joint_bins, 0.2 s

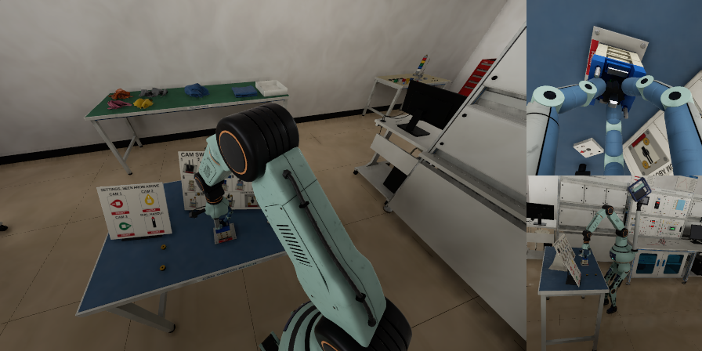R joints -9 34 102 -1 38 41, 487 80 97, 0 1 -100, 85 -53 -1, 21, tips 0 -19 147, 16 9 146, -16 9 147. Torso joints 290. Base. Camera 41 164 748, 61 -41 -68, -56 -83 0

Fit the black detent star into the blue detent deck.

128 128 128 128 128 128 41 128 124 129 133 131 129 123 131 130 128 128 128 128
